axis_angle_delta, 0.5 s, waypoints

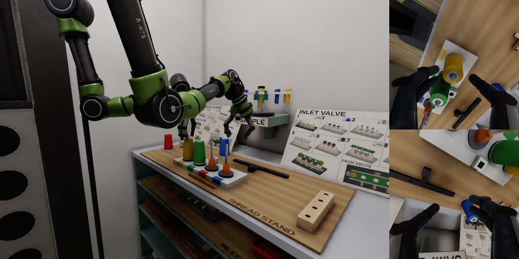R 597 -161 163, 17 26 -95, -55 83 13, 55, tips 0 -36 145, 12 36 146, -12 36 146. L 461 14 152, -1 0 -100, 92 39 -1, 55, tips 0 37 145, 12 -36 147, -12 -35 147. Base. Camera -43 -630 327, 63 75 -18, 76 -64 -1

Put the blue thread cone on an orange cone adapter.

right position: 5.2 12.5 -0.9; rotation: -0.22 -0.22 -0.95 24.2; index: 0.0 0.0 0.0; middle: 0.0 0.0 0.0
left position: 2.6 13.3 2.0; rotation: -0.02 -0.09 1.00 3.1; gripper: 5.5; thumb: 0.0 0.0 0.0; index: 0.0 0.0 0.0; middle: 0.0 0.0 0.0
base: 0.0 0.0 0.0
